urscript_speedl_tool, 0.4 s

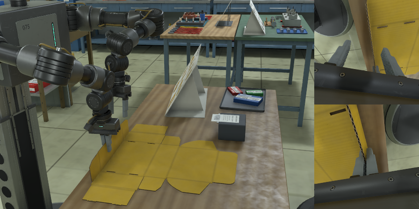R -210 674 1237, 5 100 4, -97 4 25, 3. L -181 599 1403, -3 99 -14, 80 -6 -60, 66. Base. Camera 726, -1 37 93, 100 3 0

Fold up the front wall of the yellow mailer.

speedl(in_tool([0.010, 0.022, -0.001, 0.02, 0.00, 0.24]), a=5) # right
rq_move(254) # right
speedl(in_tool([0.039, -0.140, 0.024, -0.06, -0.07, -0.55]), a=5) # left
rq_move(93) # left
set_base([0.000, 0.000, 0.000])
